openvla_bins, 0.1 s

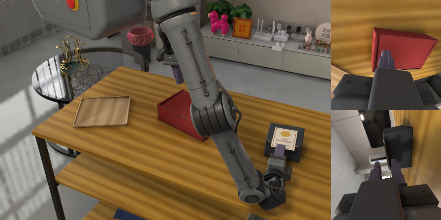R 374 138 1331, 35 -52 78, 5 84 54, 26. L 58 -119 1638, 23 89 39, 68 14 -72, 0. Base. Camera 933, -4 -84 -54

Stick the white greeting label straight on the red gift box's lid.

130 125 133 128 128 128 71 128 128 128 128 128 128 0 128 128 128
